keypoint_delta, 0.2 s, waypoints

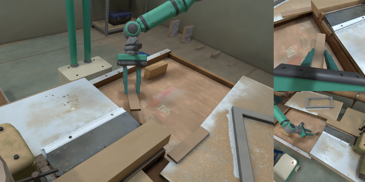R 44 569 740, 10 81 -58, -99 0 -17, 44. Camera 681, 7 60 79, 99 -12 0

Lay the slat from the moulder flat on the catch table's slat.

R503530494491500498510500501
